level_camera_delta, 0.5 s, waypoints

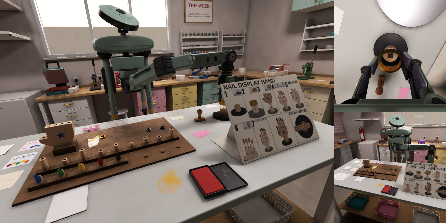R 325 271 898, -1 100 1, 53 1 -85, 57. Base. Camera 378, -2 34 94, 100 6 0

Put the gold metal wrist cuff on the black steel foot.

R502514500500500499491 B500500500
